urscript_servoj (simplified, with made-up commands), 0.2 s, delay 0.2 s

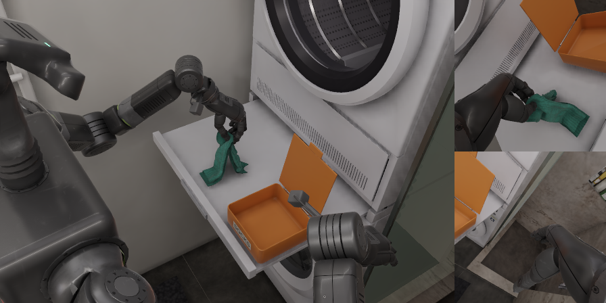R joints 56 69 -45 125 -121 82 -131, 431 -297 199, 0 0 -100, 100 0 0, 96, tips 15 -12 123, 21 106 124, 4 106 125, -13 107 122, -28 104 102. L joints 35 29 -19 104 45 -90 -4, 499 200 108, -2 2 -100, -84 54 3, 0, tips 18 -44 121, 23 -60 125, 4 -57 125, -13 -52 122, -28 -54 110. Torso joints 360. Base. Camera -19 -526 932, 41 58 -70, 82 -57 1
right: servoj([0.9733, 1.2031, -0.7846, 2.1823, -2.1100, 1.4381, -2.2932])
right: rq_move(0)
right: set_thumb([0.015, -0.012, 0.123])
right: set_index([0.021, 0.106, 0.124])
right: set_middle([0.004, 0.106, 0.125])
right: set_ring([-0.013, 0.107, 0.122])
right: set_little([-0.028, 0.104, 0.102])
left: servoj([0.6113, 0.5047, -0.3251, 1.8189, 0.7932, -1.5704, -0.0623])
left: rq_move(255)
left: set_thumb([0.018, -0.044, 0.121])
left: set_index([0.023, -0.060, 0.125])
left: set_middle([0.004, -0.057, 0.125])
left: set_ring([-0.013, -0.052, 0.122])
left: set_little([-0.028, -0.054, 0.110])
set_torso([0.360])
set_base([0.000, 0.000, 0.0000])

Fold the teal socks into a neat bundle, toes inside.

left: servoj([0.6322, 0.5459, -0.2934, 1.9496, 0.8385, -1.7205, 0.0403])
left: set_thumb([0.019, -0.070, 0.108])
left: set_index([0.020, -0.039, 0.116])
left: set_middle([0.005, -0.047, 0.120])
left: set_little([-0.028, -0.053, 0.110])
